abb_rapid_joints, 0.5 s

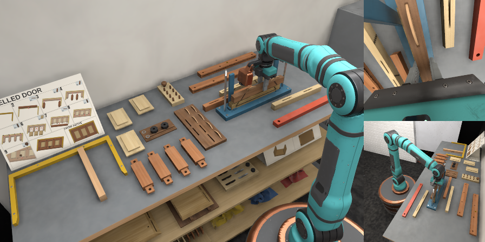R joints 9 1 105 0 73 -107, 653 -99 93, 0 0 -100, -99 -13 0, 26. Base. Camera -309 616 915, 72 -22 -66, -35 -93 -8
MoveAbsJ [9.4,1.5,105.2,-0.1,73.3,-106.9], vmax, fine, tool0;
g_MoveTo 25.7;
Set_base [0.0,0.0,0.0];

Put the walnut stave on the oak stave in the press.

MoveAbsJ [9.0,3.1,104.6,0.2,72.2,-106.5], vmax, fine, tool0;
g_MoveTo 0.0;
